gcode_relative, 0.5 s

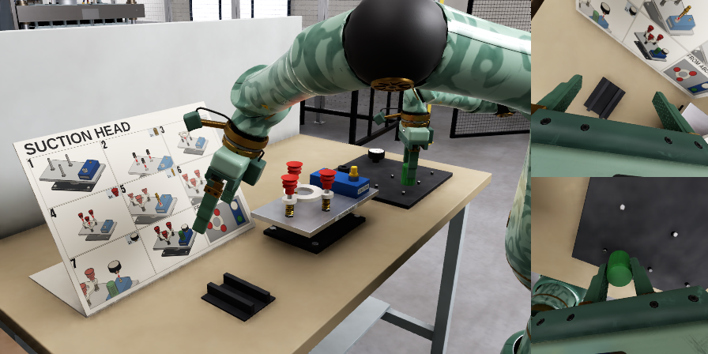R 416 -209 67, 0 0 -100, 52 -85 0, 33. L 551 393 153, 37 12 -92, 31 -95 0, 110. Base. Camera 75 951 482, 52 -78 -35, -83 -56 0

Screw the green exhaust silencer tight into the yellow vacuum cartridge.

T1 G91 G1 X11.8 Y38.4 Z43.6 A0.0 B-0.3 C13.9 S23.0
